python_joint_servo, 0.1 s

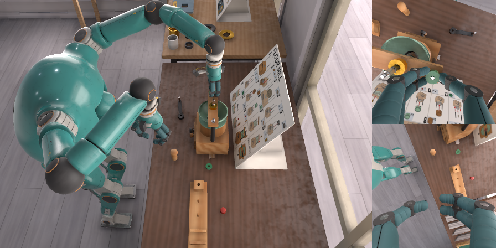R joints 140 88 -88 115 -57 100 -105, 386 -253 346, 0 0 -100, 96 -30 0, 19, tips 0 -19 129, 12 17 131, -12 17 130. L joints 131 39 -102 62 -58 85 147, 594 72 241, -1 -1 -100, -22 98 -1, 18, tips 0 17 145, 12 -16 146, -12 -19 146. Torso joints 430. Base. Camera 549 -874 1221, -5 62 -79, 100 3 -3
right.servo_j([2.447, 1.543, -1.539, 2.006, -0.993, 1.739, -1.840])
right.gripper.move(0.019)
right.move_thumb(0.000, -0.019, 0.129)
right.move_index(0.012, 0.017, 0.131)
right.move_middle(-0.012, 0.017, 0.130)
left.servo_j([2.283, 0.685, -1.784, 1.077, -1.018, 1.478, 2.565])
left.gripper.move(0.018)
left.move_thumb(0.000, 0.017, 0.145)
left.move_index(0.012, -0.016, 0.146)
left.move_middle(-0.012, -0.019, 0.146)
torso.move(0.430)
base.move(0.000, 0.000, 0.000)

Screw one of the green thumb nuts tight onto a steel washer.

left.servo_j([2.264, 0.693, -1.741, 1.080, -1.055, 1.494, 2.275])
left.gripper.move(0.003)
left.move_thumb(0.000, -0.004, 0.134)
left.move_index(0.012, 0.001, 0.139)
left.move_middle(-0.012, 0.000, 0.139)
